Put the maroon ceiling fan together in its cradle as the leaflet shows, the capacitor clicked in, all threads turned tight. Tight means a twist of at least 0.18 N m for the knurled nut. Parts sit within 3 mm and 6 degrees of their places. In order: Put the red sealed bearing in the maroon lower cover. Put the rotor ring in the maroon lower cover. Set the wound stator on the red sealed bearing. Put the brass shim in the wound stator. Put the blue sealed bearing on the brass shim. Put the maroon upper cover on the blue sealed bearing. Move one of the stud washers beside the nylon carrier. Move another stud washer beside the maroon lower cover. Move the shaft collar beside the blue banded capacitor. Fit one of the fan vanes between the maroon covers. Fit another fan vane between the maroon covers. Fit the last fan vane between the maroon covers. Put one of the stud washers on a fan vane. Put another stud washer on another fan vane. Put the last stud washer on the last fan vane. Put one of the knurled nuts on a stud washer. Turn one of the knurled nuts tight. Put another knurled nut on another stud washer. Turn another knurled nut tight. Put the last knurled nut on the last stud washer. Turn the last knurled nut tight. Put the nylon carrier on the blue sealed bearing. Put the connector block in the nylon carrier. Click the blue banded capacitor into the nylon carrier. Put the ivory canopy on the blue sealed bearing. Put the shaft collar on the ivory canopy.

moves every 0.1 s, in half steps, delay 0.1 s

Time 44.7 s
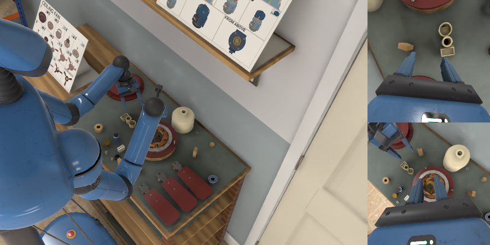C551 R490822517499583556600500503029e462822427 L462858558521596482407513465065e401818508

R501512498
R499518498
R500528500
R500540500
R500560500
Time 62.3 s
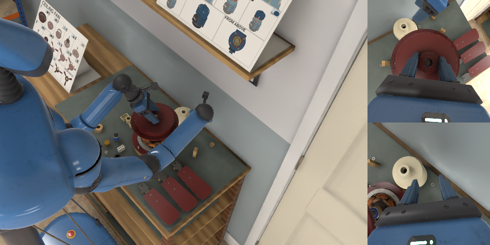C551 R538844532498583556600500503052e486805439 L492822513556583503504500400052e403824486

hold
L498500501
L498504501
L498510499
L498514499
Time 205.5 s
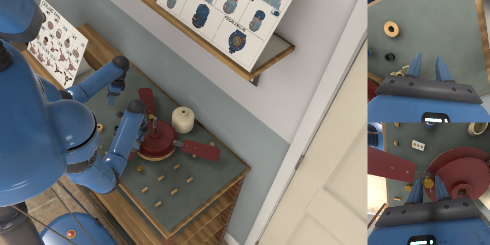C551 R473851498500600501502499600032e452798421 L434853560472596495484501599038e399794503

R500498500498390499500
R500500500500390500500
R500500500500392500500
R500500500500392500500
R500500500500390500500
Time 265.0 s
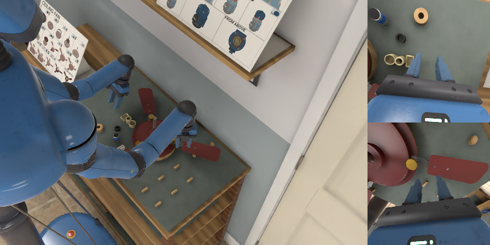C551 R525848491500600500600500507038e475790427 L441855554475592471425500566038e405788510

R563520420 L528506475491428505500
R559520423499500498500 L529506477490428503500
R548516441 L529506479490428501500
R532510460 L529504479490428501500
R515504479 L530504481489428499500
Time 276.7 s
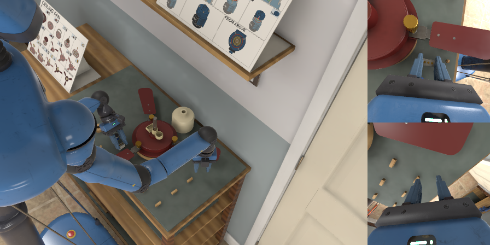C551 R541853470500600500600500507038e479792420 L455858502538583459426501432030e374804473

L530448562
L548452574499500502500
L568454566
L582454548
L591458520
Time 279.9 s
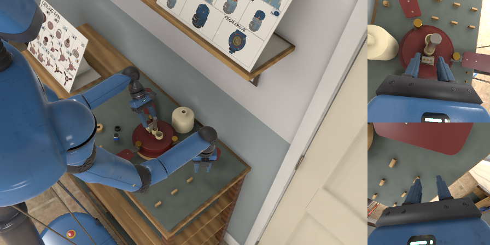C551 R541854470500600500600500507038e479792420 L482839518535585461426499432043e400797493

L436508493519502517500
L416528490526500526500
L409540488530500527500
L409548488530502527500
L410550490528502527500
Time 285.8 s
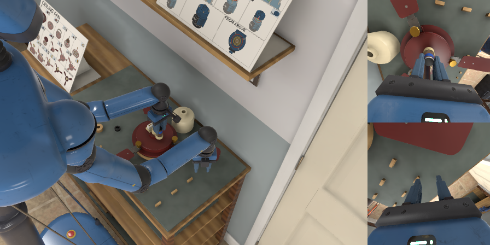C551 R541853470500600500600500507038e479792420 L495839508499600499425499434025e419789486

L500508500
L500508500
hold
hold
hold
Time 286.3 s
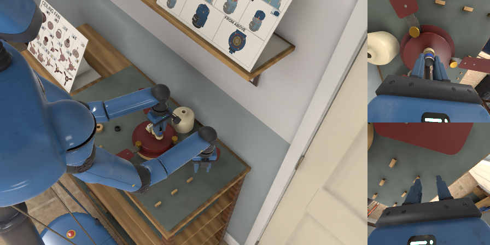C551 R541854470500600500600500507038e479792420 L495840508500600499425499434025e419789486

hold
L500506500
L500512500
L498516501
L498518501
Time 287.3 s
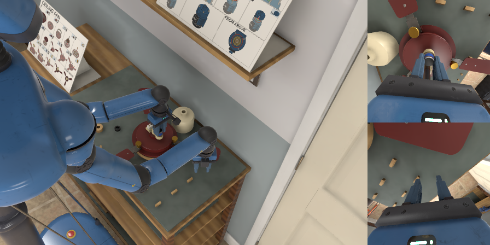C551 R541854470500600500600500507038e479792420 L495841508500600499425499434025e419789485

L500494500
hold
hold
hold
L500502500
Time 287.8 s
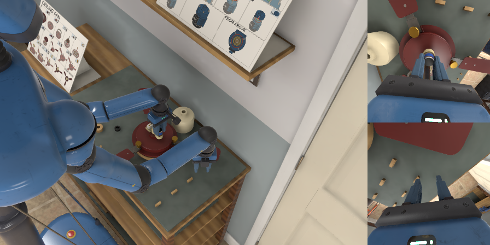C551 R541853470500600500600500507038e479792420 L495841508500600499425499434025e419789485

L500506500500500500513
hold
hold
hold
hold
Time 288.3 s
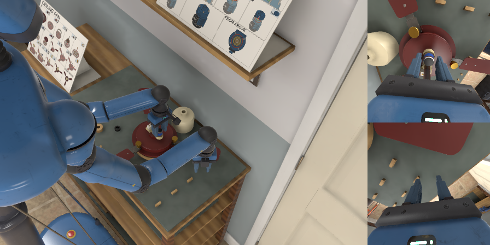C551 R541854470500600500600500507038e479792420 L495841508500600499425499434038e419789485

hold
L500484500
L500466500
L509460502498496499500
L524464504495490495512
L551482513489482489500
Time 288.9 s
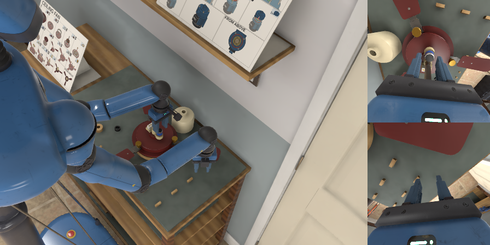C551 R541853470500600500600499507038e479792420 L498834508501600498428499431038e421787487

L575500523484472482500
L583512537480462474500
L583516552479458471500
L571518569482456466500
L554518582485454463500
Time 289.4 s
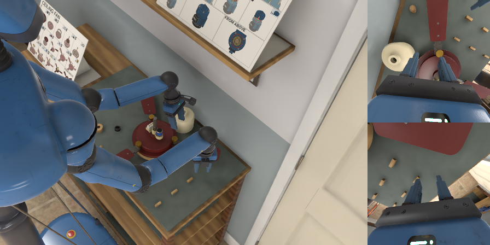C551 R541854470500600500600500507038e479792420 L519837520528595485455499411050e429779496

L534518592488456464500
L520516594491462467500
L506512575495470474500
L499508550498480484500
L499506525500490492500
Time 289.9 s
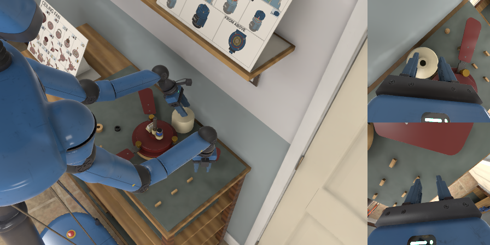C551 R541854470500600500600500507038e479792420 L524841541554584491485499401050e425779504

hold
hold
hold
L498506501
L498516501
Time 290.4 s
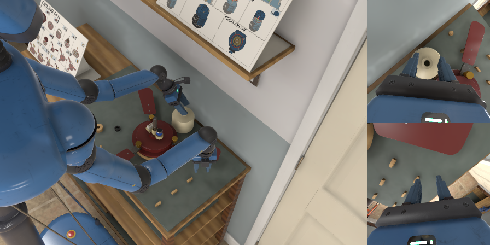C551 R541854470500600500600500507038e479792420 L524842542555583492486500401050e425779505

L498522501
L498522501
L498516501
L500510500
hold
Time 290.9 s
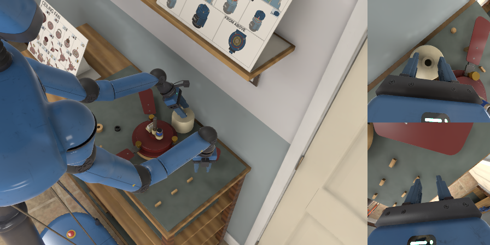C551 R541854470500600500600500507038e479792420 L524847542555583492486500401050e426778505

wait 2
L500500500500500500460
L500500500500500500460
L500498500500500500460
hold
L499498498500500500460
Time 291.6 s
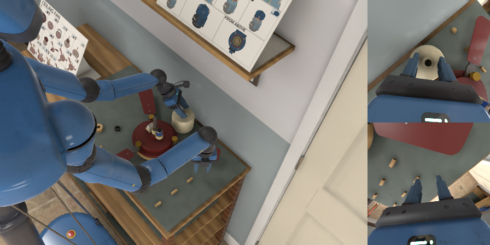C551 R541854470500600500600500507038e479792420 L524847542555583492486499401035e426778505

hold
L500500500
hold
hold
hold
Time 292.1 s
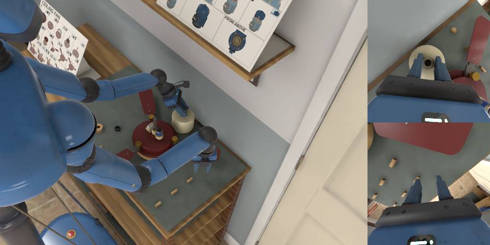C551 R541853470500600500600500507038e479792420 L524847542555583492486499401031e426778505

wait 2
L500482500
L498460499
L492436494
L486420485
L472412475500502500500
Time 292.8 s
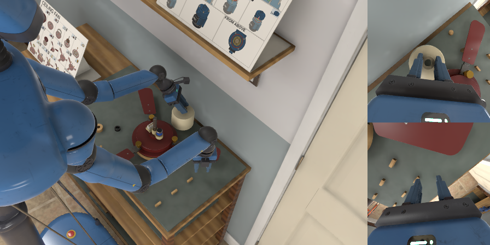C551 R541854470500600500600500507038e479792420 L523836541555583492486500401031e422782503

L461414465
L458416460
L457416458
L457416458
L457418458
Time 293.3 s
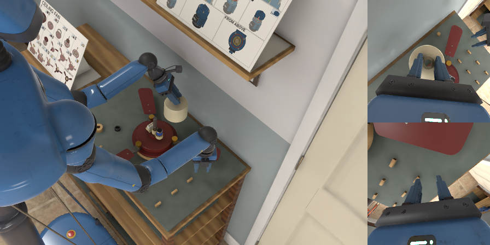C551 R541854470500600500600500507038e479792420 L512813531555583492486500401031e414790496

L458430460
L455444459
L446470449
L440496442500502500500
L450518454
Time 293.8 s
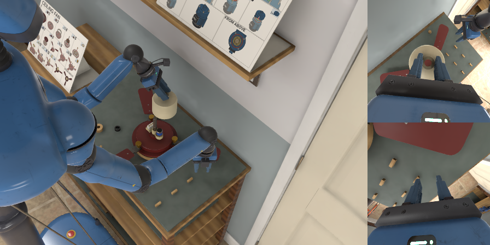C551 R541854470500600500600500507038e479792420 L498799519555583492486500401031e406795490

L467534470
L485562483
L496582495500500500500
L499572498
L498548501
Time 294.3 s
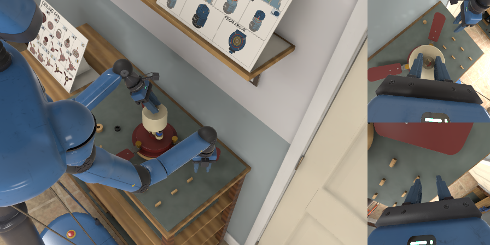C551 R541854470500600500600500507038e479792420 L492814513555583492485500401031e396800484

L498524499
hold
hold
hold
L502502499
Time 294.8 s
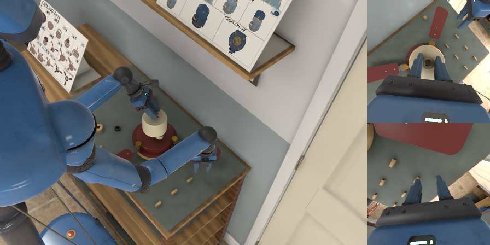C551 R541853470500600500600500507038e479792420 L492818513555583492485500401031e394800483

L501508498
hold
L499504498
L499510498
L498518501
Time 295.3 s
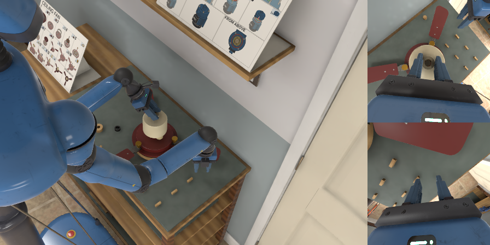C551 R541854470500600500600500507038e479792420 L492820513555583492485500401031e394800483

L498528501
L500534500
L500534500
L498528499
L498518499
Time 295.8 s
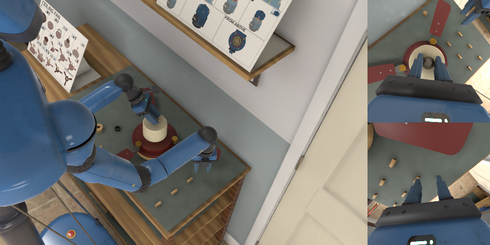C551 R541854470500600500600500507038e479792420 L492829513555583492485500401031e391801482

L500510500500500500513
hold
L500500500
hold
hold
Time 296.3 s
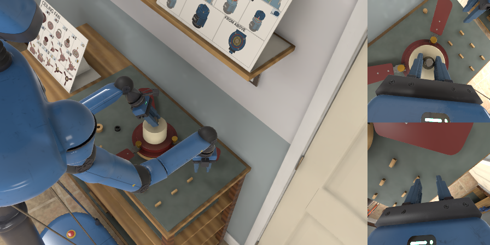C551 R541854470500600500600500507038e479792420 L492831513555583492485500401041e391801481

hold
hold
hold
L492484500
L486468502
L481464505
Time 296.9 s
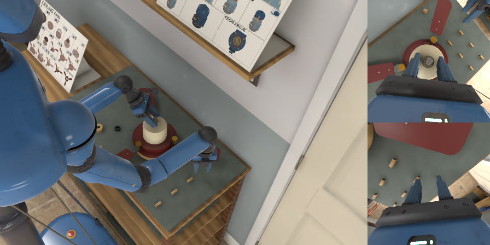C551 R541854470500600500600500507038e479792420 L491827513555583492485500401044e391801481

L476472509500500500503
L459498516
L442526523
L431544528
L428554531
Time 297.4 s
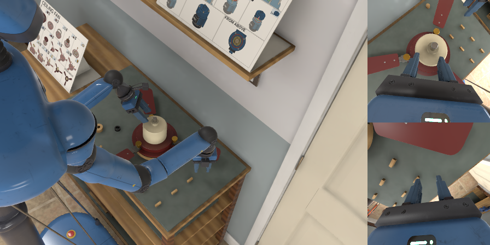C551 R541854470500600500600500507038e479792420 L478830518555583492485500401047e382803479

L430562530
L435568527
L437572526
L437572526
L436570524
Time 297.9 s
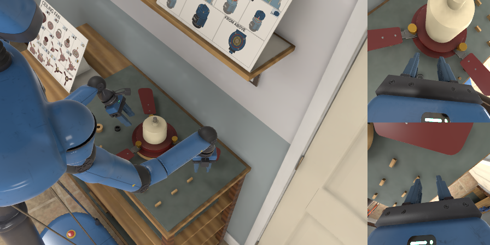C551 R541854470500600500600500507038e479792420 L460848526556583491485500401047e373804472

L440566523
L453552519
L468534513
L485516506
hold
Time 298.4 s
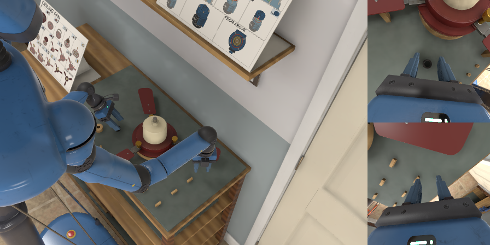C551 R541853470500600500600499507038e479792420 L449861530556583491485500401047e371804470

hold
L499506498
L499516498
L500522500
L500522500
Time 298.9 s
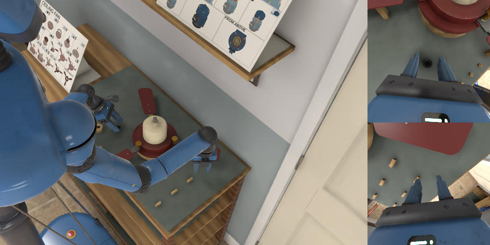C551 R541853470500600500600500507038e479792420 L449864530555583492485500401047e371804470

L500518500
L500512500
hold
hold
L500498500500500500460
L500500500500500500460
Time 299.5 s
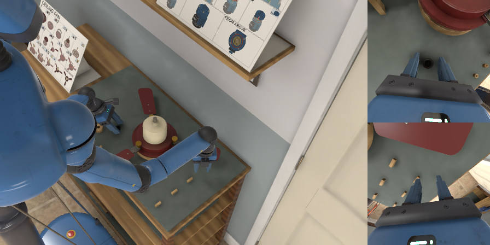C551 R541853470500600500600500507038e479792420 L449866530555583492485500401047e371804470

L500500500500500500460
hold
L500498500500500500460
hold
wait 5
L502484499
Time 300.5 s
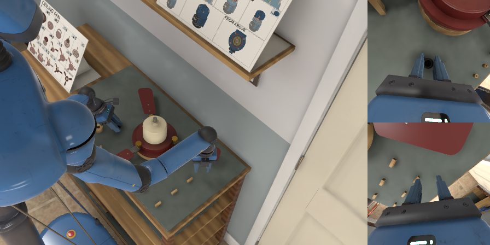C551 R541854470500600500600500507038e479792420 L449866530555583492485500401026e371804471

L509466495
L528446488
L545432481
L554424479
L558424477
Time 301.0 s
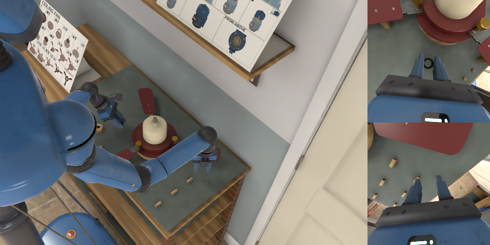C551 R541853470500600500600499507038e479792420 L456853527555583492485500401026e372804472

L558424477
L558424477
L558424477
L559426475
L563430474
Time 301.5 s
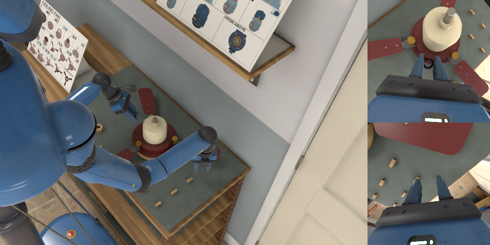C551 R541853470500600500600499507038e479792420 L472832521555583492485500401026e380803478

L565434473
L566446475
L562464476
L548488480
L532504487
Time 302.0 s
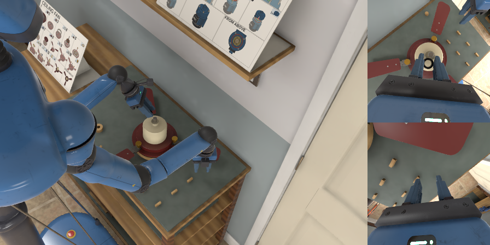C551 R541854470500600500600500507038e479792420 L490819514555583492485500401026e393800483

L515506494
hold
hold
L500504500
L500510500
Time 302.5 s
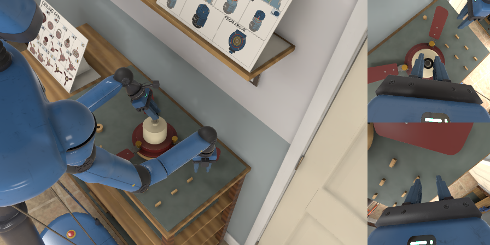C551 R541853470500600500600499507038e479792420 L493820513555583492485500401026e394800483

L500514500
L500516500
L498520501
L498524499
L500520500
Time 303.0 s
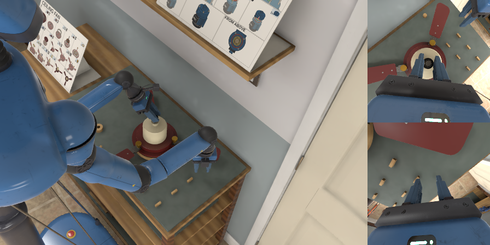C551 R541854470500600500600500507038e479792420 L493825513555583492485500401026e393801482

L500512500500500500514
hold
hold
L500500500
hold
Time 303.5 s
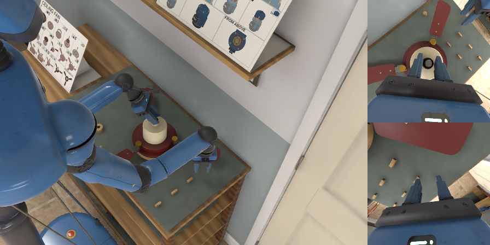C551 R541854470500600500600500507038e479792420 L493827513555583492485500401040e392801482

hold
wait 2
R495496483 L492486500
R489494461500500500540 L482474503
R482490435500500500540 L466472505
R476486413500500500540 L450476508500500500540
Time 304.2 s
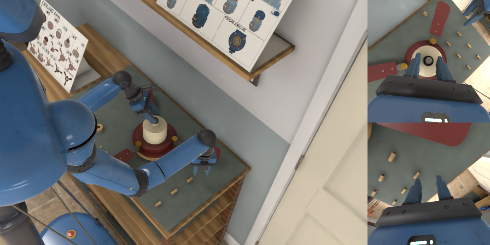C551 R539852462501600500600499507039e475795414 L489823514555583492485500401040e390801482

R471484402500500500540 L430486511500500500540
R471484402500500500540 L415494516500500500540
R473486404 L409498517500500500540
R474488408 L407500518500500500534
R479490427 L409500517
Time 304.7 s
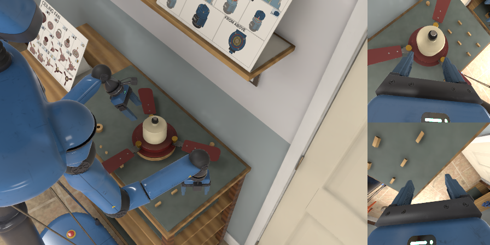C551 R531848436501600501600499507093e461802400 L466821518556582492485500401089e377803476

R487492452 L416500517
R493496475 L435502514
L459502509
L481500505
L494500502
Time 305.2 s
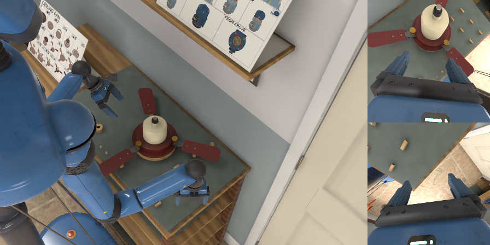C551 R530847429501600501600499507093e457802397 L451820521556582492485500401094e371804470

hold
hold
hold
hold
hold
hold
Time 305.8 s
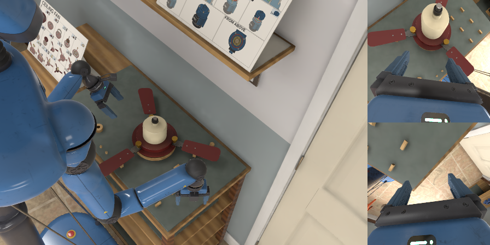C551 R530847429501600500600499507093e457802397 L451821521556583492485500401094e371804470

hold
hold
hold
hold
hold
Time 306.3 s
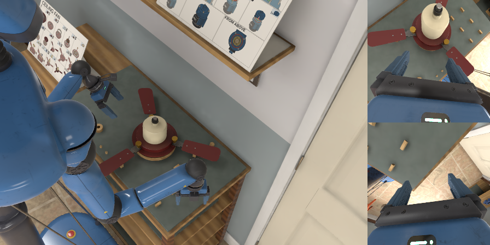C551 R530847429501600500600499507093e457802397 L451821521556583492485500401094e371804470

hold
hold
hold
hold
hold
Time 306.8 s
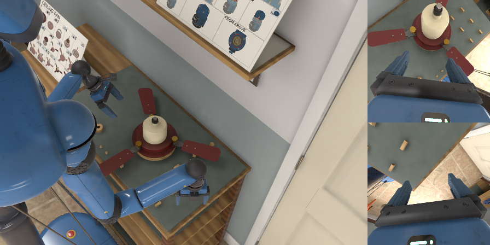C551 R530847429501600500600499507093e457802397 L451821521556583492485500401094e371804470

done
